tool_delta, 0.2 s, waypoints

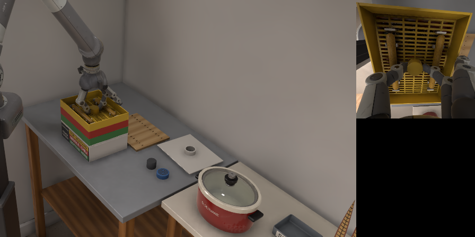R -266 904 1556, 3 100 6, 76 -6 64, 34, tips 0 -31 176, 30 107 171, 0 26 178, -30 107 170. Base. Camera 1085, 5 51 86, 99 -10 0

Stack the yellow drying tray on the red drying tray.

R500500500501500500503t500498500i500501500m500503500r500499500 B500500500
